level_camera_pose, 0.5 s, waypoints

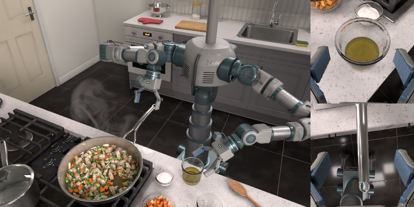R -46 635 890, -22 91 -36, -84 1 54, 96. L 163 748 650, -83 51 -24, -27 1 96, 96. Base. Camera 820, -1 57 82, 100 1 0
R488659472478591464416501554096 L541687413417551476473501596096 B500500500

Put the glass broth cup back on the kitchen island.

R491643476478591465416501555096 L551672415417551477473501596096
